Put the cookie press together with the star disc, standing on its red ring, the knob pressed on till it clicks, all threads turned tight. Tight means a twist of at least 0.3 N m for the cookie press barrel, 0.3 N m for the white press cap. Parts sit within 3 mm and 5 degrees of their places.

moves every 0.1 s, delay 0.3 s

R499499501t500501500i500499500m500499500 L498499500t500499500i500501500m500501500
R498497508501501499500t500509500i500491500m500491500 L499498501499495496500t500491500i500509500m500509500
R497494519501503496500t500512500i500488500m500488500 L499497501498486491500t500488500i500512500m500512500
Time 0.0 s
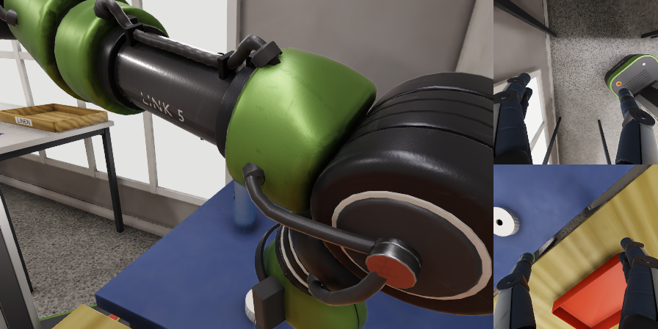C522 R517571292513599501553494416126t500425646i512574647m488574647e451488323 L472570509512599504453509412126t500575645i512426647m488426647e399497482

R494490534503506494500t500511500i500489500m500489500 L500496502497477486500t500489500i500511500m500511500
R491486547504509491500t500510499i500490499m500490499 L500495502497472482500t500490500i500510500m500510500
R490483555505510490500t500511500i500489500m500489500 L500494503496470481500t500491501i500507501m500507501
R490482560505511489500t500511500i500489500m500489500 L500494502496469480500t500498500i500502500m500502500
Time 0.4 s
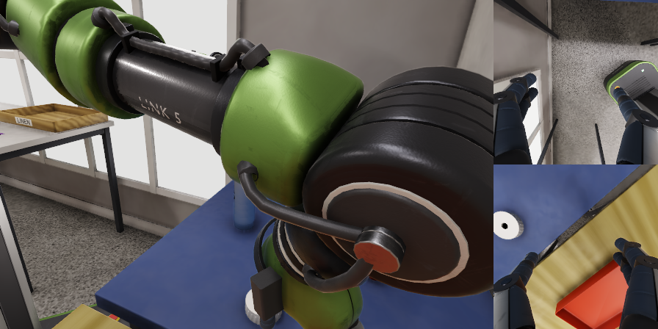C522 R517570297516599502550493414108t500436646i512562647m488562647e446493327 L473570509519598504465510407109t500564646i512438647m488438647e394500481

R491482561505511489500t500504500i500497500m500497500 L501494502496469480500t500494500i500505500m500505500
R492483562506512488500t500516500i500488500m500488500 L501494501497469480500t500482500i500514500m500514500
R492483562506512488500t500502500i500499500m500499500 L501494501497470481500t500497500i500502500m500502500
R491483562506511488500t500514499i500488500m500488500 L501495501497472481500t500505499i500496499m500496499
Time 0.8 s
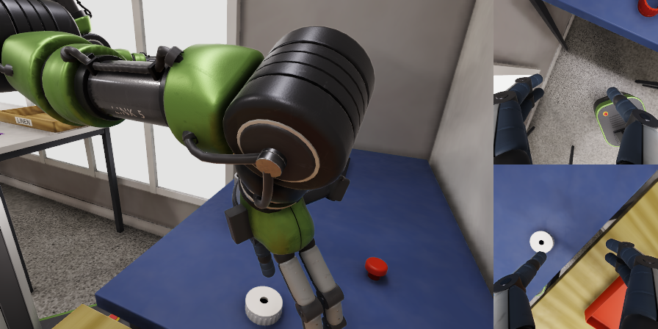C522 R515564316528596504539492408086t500448646i512551647m488551647e431504340 L474568510538592510503509400096t500557646i512444647m488444647e381506475

R490482562506511489500t500496500i500501500m500501500 L500496501497479485500
R491482562506511489500 L499498501498487491500t500506499
R491483561506511488500
R492484560506511488500
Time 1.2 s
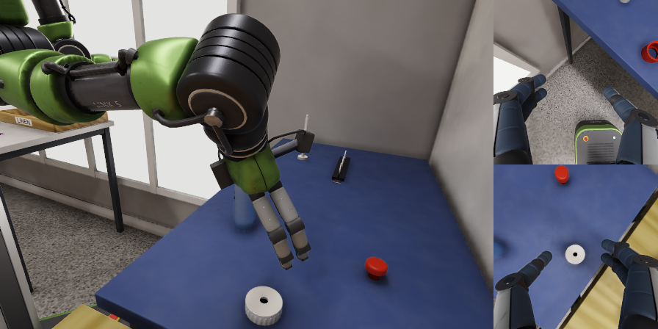C522 R513558337541591505525494403068t500458646i512543647m488543647e415510351 L475566511551583521536502407092t500555646i512446647m488446647e369510467

R492485553505510489500
R493487544505508491500
R495491530504505494500 L499499499
R497495516
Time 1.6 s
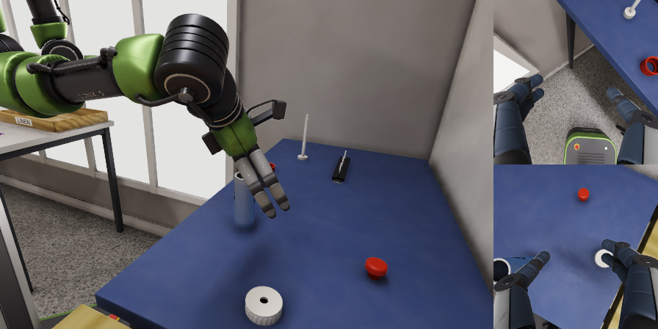C522 R511553357553585504511497401078t500451646i512547647m488547647e399511358 L475566511552582523541499409096t500557645i512444646m488444646e367510466

hold
hold
hold
hold
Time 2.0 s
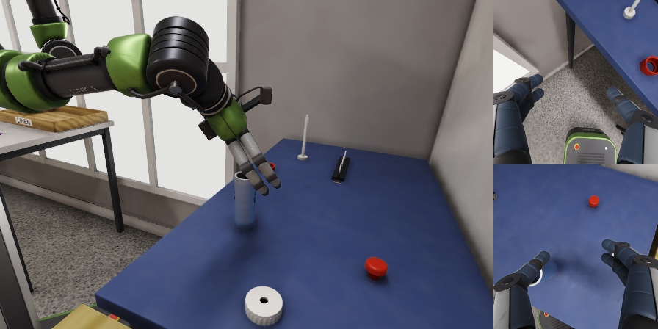C522 R510550365557582504507500400078t500451646i512547647m488547647e394511359 L475566511553582523540500409096t500557645i512444646m488444646e367510466

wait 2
R498499500
L498499499
hold
R499499499
L499499500
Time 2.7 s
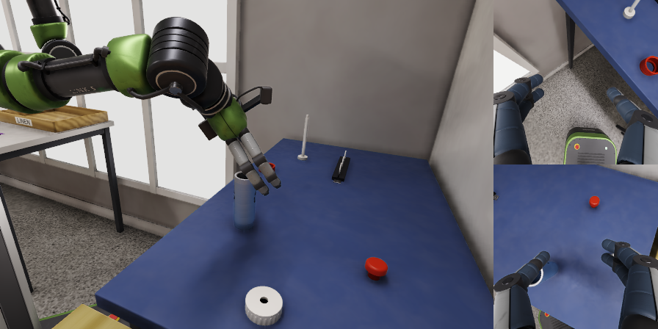C522 R510550365557582504507500400078t500451646i512547647m488547647e394511359 L475566511553582523540500409096t500557645i512444646m488444646e367510466

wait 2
B500500499
B501501494
B504504484
B507507473
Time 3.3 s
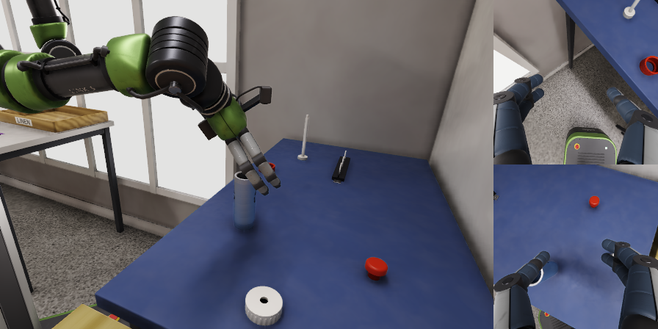C522 R510550365557582504507500400078t500451646i512547647m488547647e394511359 L475565511553582523540500409096t500557645i512444646m488444646e367510466

B510509462
B512511452
B514513444
B516514436
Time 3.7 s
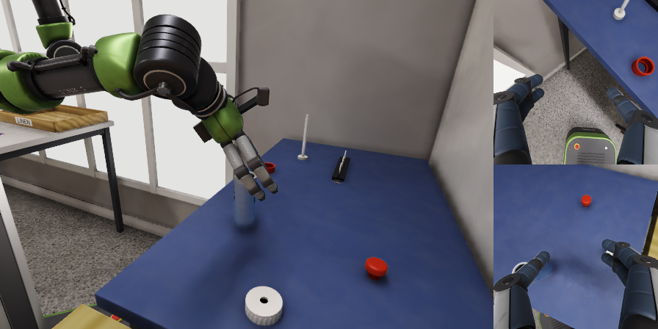C522 R508550357557582500500500400078t500451646i512547647m488547647e392511360 L484565505554582519534500406096t500557645i512444646m488444646e374510469

B518515430
B519517425
B520518422
B520518419
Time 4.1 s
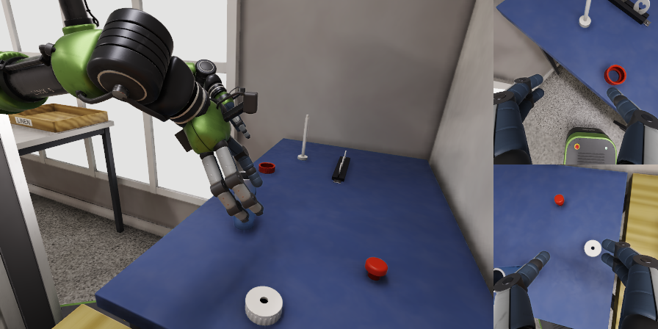C522 R501550339556582489481500402078t500451646i512547647m488547647e388511362 L505565489557582509516500401096t500557645i512444646m488444646e390510473

B521517418
B521517420
B520517423
B518516427
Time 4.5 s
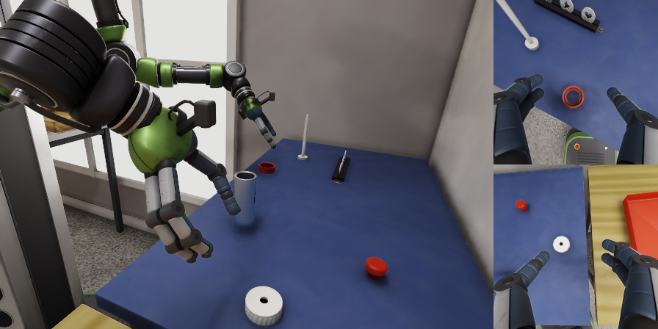C522 R488550317552582476459500409078t500451646i512547647m488547647e384511367 L528566462557582495492499400096t500557645i512444646m488444646e412510474

B517515432
B515514439
B513512448
B510510457
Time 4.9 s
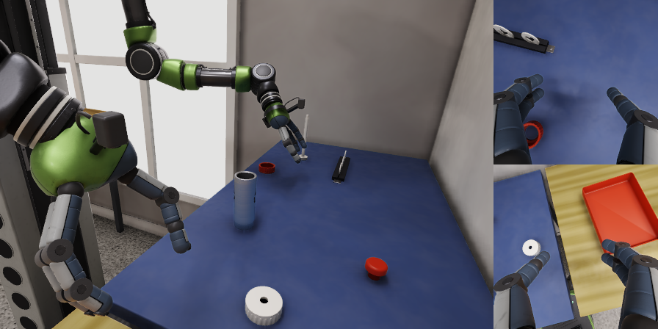C522 R472550301546582466440500420078t500451646i512547647m488547647e381511372 L542566434555582483471500404096t500557645i512444646m488444646e431510470

B508508467
B506505477
B503502488
hold
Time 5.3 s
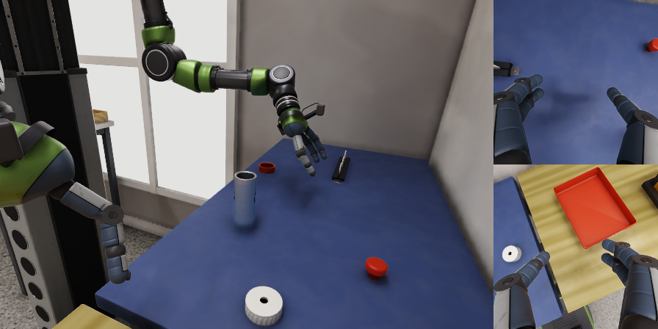C522 R461550293541582460430500429078t500451646i512547647m488547647e380511376 L548566415552582476458500409096t500557645i512444646m488444646e443510466

hold
hold
hold
hold
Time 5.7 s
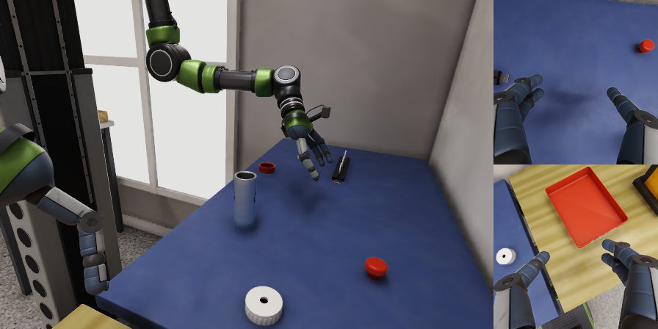C522 R459550291540582459428500430078t500451646i512547647m488547647e379511376 L548565412551582475456500410096t500557645i512444646m488444646e444510465

R501500502 L501500502500499500500t500499500i500502500m500502500
R504500512500497500500t500508500i500496500m500496500 L505500510500493501500t500490500i500510500m500510500
R507501525500493500500t500509500 L511500521499485502500t500488500i500513500m500513500
R512501541500488500500t500504500i500496500m500496500 L518501535498476504500t500488500i500513500m500513500
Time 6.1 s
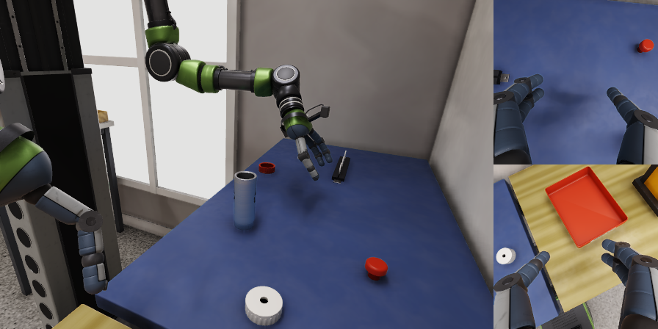C522 R459550291540582459428500430078t500451646i512547647m488547647e379511376 L548566412551582475456500410096t500557645i512444646m488444646e445510465

R516502551500486500500t500504500i500495500m500495500 L525502545498469505500t500488500i500513500m500513500
R520502558500484500500i500495500m500495500 L529502552498464506500t500488500i500512500m500512500
R521503561500483500500t500503499i500498499m500498499 L532502554498462507500t500488500i500512500m500512500
R522503563500482499500t500511498i500493499m500493499 L532502554498461506500t500488500i500512500m500512500
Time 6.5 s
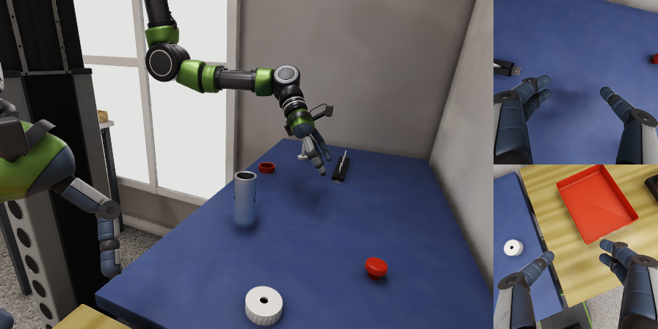C522 R463551302544582463436500423067t500458646i512542647m488542647e376510379 L554566422553584486478497402067t500543645i512459646m488459646e445510466

R522503563500481499500t500500499i500499500m500499500 L533501554498460506500t500488500i500512500m500512500
R522503563501481499500t500498500 L532502554498460506500t500488500i500512500m500512500
R521503563501481500500 L533501555498461506500t500496499i500502500m500502500
R521503563501482500500 L532502555498461506500t500486495i500510497m500510497
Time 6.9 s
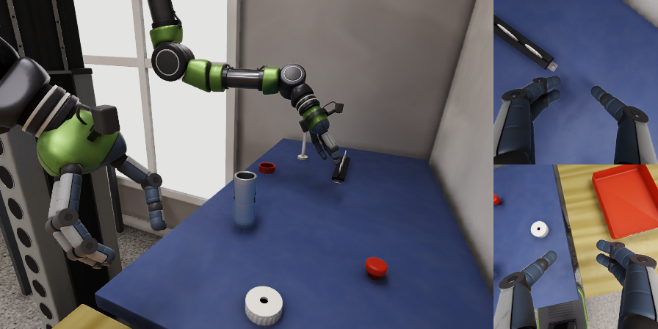C522 R471552323550582472453499412054t500466645i512537646m488537646e371509381 L565567440547588506523494403038t500528646i512473646m488473646e449509466

R522503563500482500500 L533502555498461506500t500498500i500501500m500501500
R522503563500482500500 L533501554498461506500t500489497i500509498m500509498
R522503563501481500500 L532501552498463506500t500503503i500500502m500500502
R522503563501481500500 L527500545499468505500t500495499i500504499m500504499
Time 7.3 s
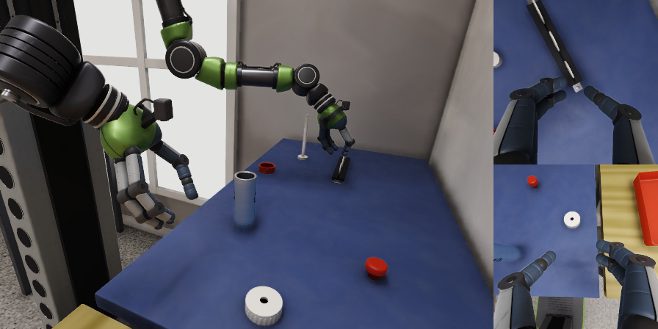C522 R479553345555582484472499404060t500461645i512538647m488538647e367509379 L576569459533592522564495423018t500516643i512482645m488482645e461506467

R522503563501482499500 L520500536499475504500t500487495i500511497m500511497
R522503561501482499500 L512499522500484502500t500503501i500499501m500499501
R520502558501483499500
R517501550501485500500
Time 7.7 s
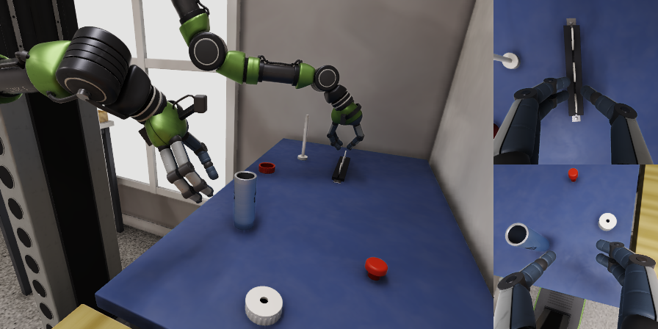C522 R487555366557582495493499400060t500461645i512538647m488538647e370510373 L586569475517594530589499454008t500512643i512486645m488486645e476500468

R513501540501488500500 L498499500
R508501525
R504500512 Li500499500m500499500
hold
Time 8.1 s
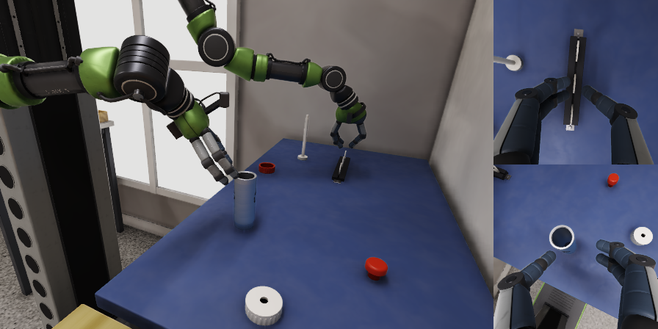C522 R493556384557582506511499401060t500461645i512538647m488538647e377511370 L587569478514594531592500460018t500518645i512483647m488483647e479499468

R499499500500499500500
hold
hold
hold
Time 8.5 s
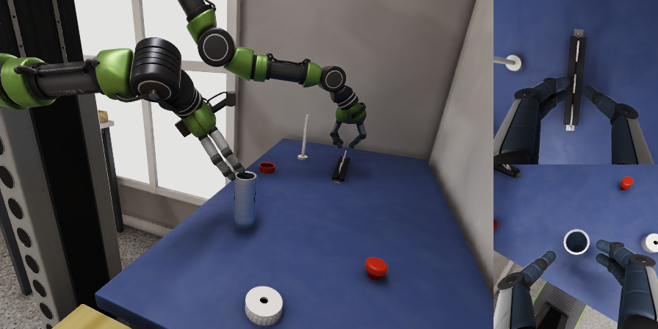C522 R495556387557582508514500401060t500461645i512538647m488538647e379511370 L587569478514594531592500460019t500519645i512482647m488482647e478499468

hold
hold
L498499499
R499499499
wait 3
L499509499
L498519499
L498528499
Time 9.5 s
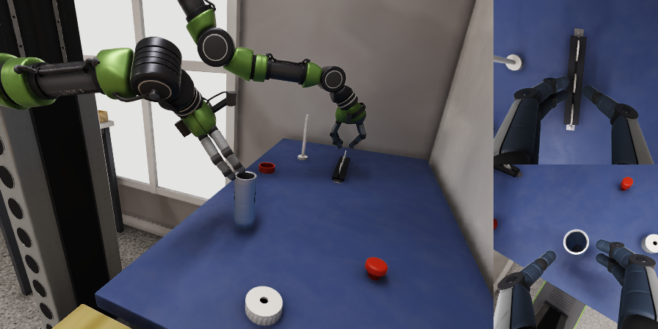C522 R495556387556582508514500401060t500461645i512538647m488538647e379511370 L587569478514594531592500460019t500519645i512482647m488482647e478499468

L499530499t500496500i500505500m500505500
L499526499
L498519500t500495500i500505500m500505500
L498510500t500495500i500506500m500506500
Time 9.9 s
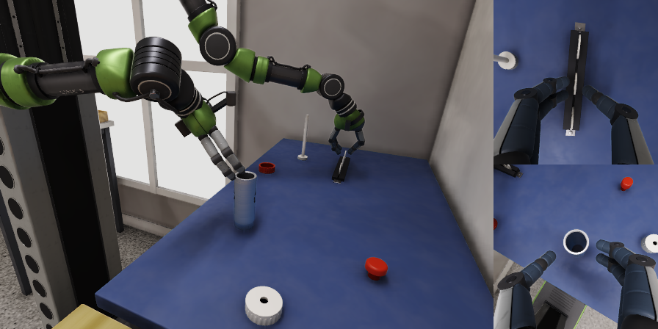C522 R495556387556582508514500401060t500461645i512538647m488538647e379511370 L587577478514594532592500460018t500518645i512483647m488483647e481497468

Lt500495500i500505500m500505500
Lt500495500i500506500m500506500
Lt500495500i500506500m500506500
Lt500495500
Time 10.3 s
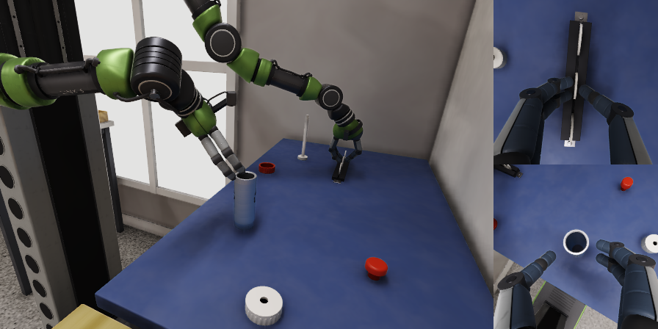C522 R495556387556582508514500401060t500461645i512538647m488538647e379511370 L587583478514594532592500460005t500512645i512490647m488490647e483496468

Lt500498499i500502499m500502499
L499496500t500495497i500504497m500504497
R498500499 L499490500t500492495i500507496m500507496
L497480500500501502500i500506497
R497499499 L492470499501503504500t500492496i500507497
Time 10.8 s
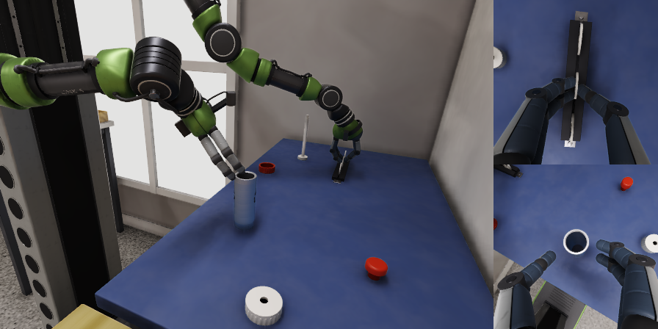C522 R495556387556582508514500401060t500461645i512538647m488538647e379511370 L587583478514594532592500460000t500510646i512492647m488492647e483496468

L482470499505507510500t500492497
R498499500 L466482499509513519500
L454495498513518527500
L447504498515521531500
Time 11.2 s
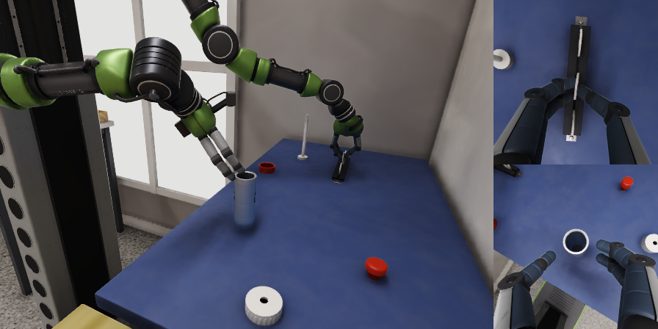C522 R494556387556582508514500401060t500461645i512538647m488538647e379511370 L586576478512594532591503458000t500508644i512493647m488493647e479498468

L445508498515523532500
L444510498515523533500
L444510498515523533500
L443511498516522533500
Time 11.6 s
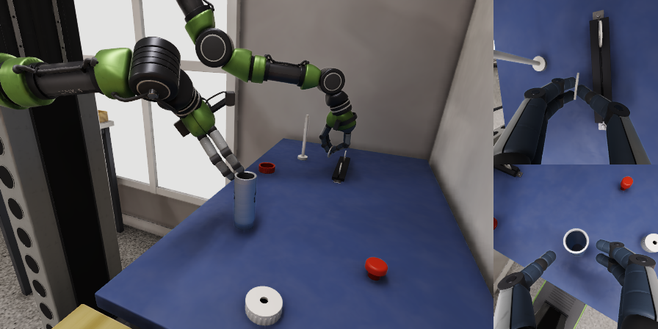C522 R494556387556582508514500401060t500461645i512538647m488538647e379511370 L571574478493589545575535444000t500508645i512493647m488493647e477500466

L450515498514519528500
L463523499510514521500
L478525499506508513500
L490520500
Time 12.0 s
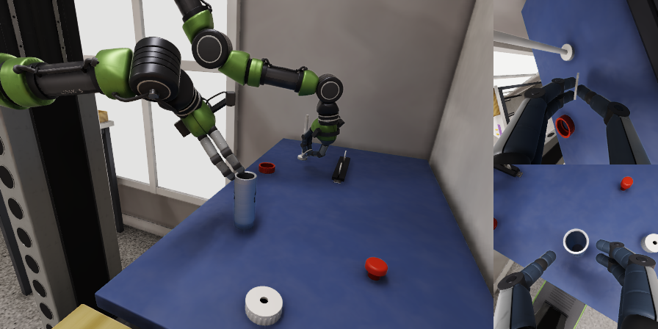C522 R494556387556582508514500401060t500461645i512538647m488538647e379511370 L552578478477573564539568437000t500508645i512493647m488493647e475500463

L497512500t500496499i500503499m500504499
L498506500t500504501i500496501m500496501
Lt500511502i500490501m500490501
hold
